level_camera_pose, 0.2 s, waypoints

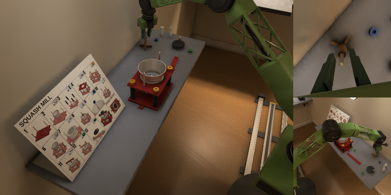R 3 782 1272, -8 99 13, 83 0 56, 32. Base. Camera 855, 1 72 70, 100 -1 0
R501696568492599513583500556032 B500500500

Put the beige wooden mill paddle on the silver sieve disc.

R501702568492599512583500556032
